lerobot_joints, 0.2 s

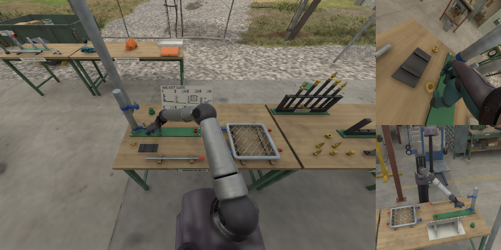R joints -14 75 33 59 3 36 -71, 567 407 827, -2 -3 -100, 2 100 -3, 27, tips 16 18 106, 16 76 107, 6 44 74, -10 40 66, -22 39 60. Torso joints 730. Base. Head 0 50. Camera 21 155 1611, 64 0 -77, 0 -100 0
{"j1.pos": -14.0, "j2.pos": 75.1, "j3.pos": 32.7, "j4.pos": 58.8, "j5.pos": 3.1, "j6.pos": 35.7, "j7.pos": -71.0, "grip.pos": 29, "thumb_x.pos": 16.2, "thumb_y.pos": 17.5, "thumb_z.pos": 106.4, "index_x.pos": 16.3, "index_y.pos": 76.1, "index_z.pos": 107.3, "middle_x.pos": 6.3, "middle_y.pos": 43.8, "middle_z.pos": 73.9, "ring_x.pos": -9.9, "ring_y.pos": 40.4, "ring_z.pos": 65.8, "little_x.pos": -21.5, "little_y.pos": 39.2, "little_z.pos": 59.6, "t1.pos": 730.1, "forward.pos": 0.0, "left.pos": 0.0, "turn_left.pos": 0.0, "pan.pos": -0.1, "tilt.pos": 50.0}

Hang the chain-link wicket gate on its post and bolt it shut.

{"j1.pos": -13.8, "j2.pos": 77.0, "j3.pos": 33.1, "j4.pos": 57.5, "j5.pos": 2.7, "j6.pos": 36.0, "j7.pos": -72.6, "grip.pos": 28, "thumb_x.pos": 16.6, "thumb_y.pos": 17.7, "thumb_z.pos": 106.1, "index_x.pos": 16.3, "index_y.pos": 76.2, "index_z.pos": 107.3, "middle_x.pos": 5.5, "middle_y.pos": 43.9, "middle_z.pos": 74.0, "ring_x.pos": -10.7, "ring_y.pos": 40.5, "ring_z.pos": 65.9, "little_x.pos": -21.1, "little_y.pos": 39.7, "little_z.pos": 59.7, "t1.pos": 730.1, "forward.pos": 0.0, "left.pos": 0.1, "turn_left.pos": 0.0, "pan.pos": 0.0, "tilt.pos": 50.1}
